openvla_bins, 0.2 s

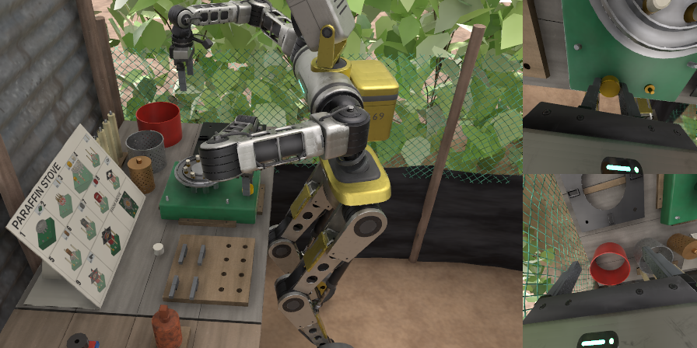R -248 -316 1591, 0 80 60, -7 60 -80, 110. L -40 39 1408, 0 79 61, 15 -60 78, 33. Base. Camera 947, 0 -80 -60

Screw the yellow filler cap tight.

128 128 128 128 128 128 255 128 128 128 128 191 176 63 128 128 128
